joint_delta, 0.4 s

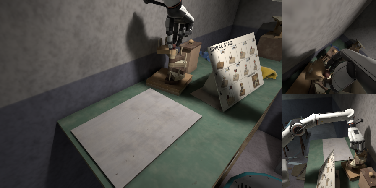R joints 4 49 43 -73 110 58, 767 -188 1083, -1 0 -100, -14 -99 0, 36, tips 21 38 177, 34 95 178, 9 95 177, -14 57 92, -30 55 84. Torso joints 530. Base. Camera 525 635 1349, 38 -73 -56, -89 -46 -1

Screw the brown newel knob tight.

R507401664590289489499t500500500i500500500m500500500r500500502l500500500 B500500500
